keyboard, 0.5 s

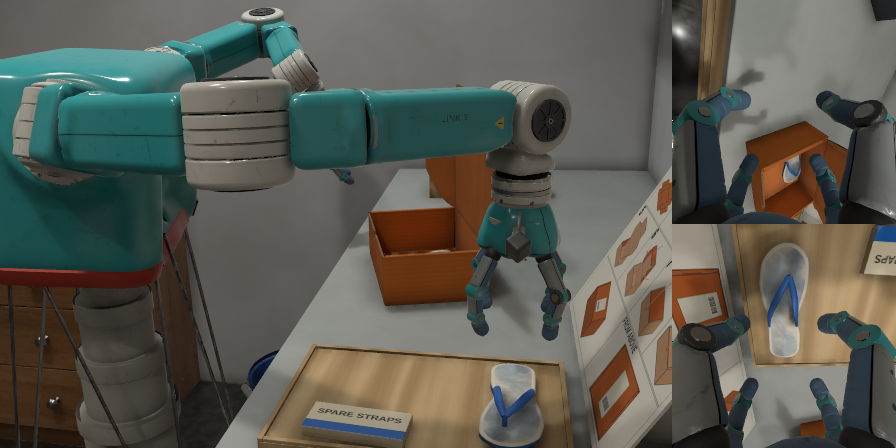R 180 330 712, -1 100 0, -51 0 86, 81, tips 0 -48 123, 47 0 123, 0 47 123, -47 0 123. L 36 303 1357, 55 84 3, 54 -38 75, 79, tips 0 46 123, 47 0 123, 0 -47 123, -46 0 123. Base. Camera 447, -1 30 96, 100 4 0

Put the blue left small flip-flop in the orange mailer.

R> d2 f63 w3 z21 thumb 0 -4 0 index 4 0 0 middle 0 4 0 ring -4 0 0
